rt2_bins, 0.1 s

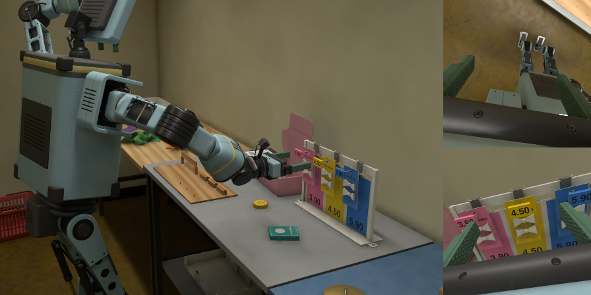R 444 -620 250, 96 -28 2, -28 -96 -1, 110. L 270 247 557, 0 0 -100, 0 -100 0, 110. Base. Camera -748 -1607 747, 63 72 -28, 75 -66 0

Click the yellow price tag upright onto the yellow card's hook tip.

1 128 128 128 128 128 128 0 128 128 128 128 128 128 0 128 128 128
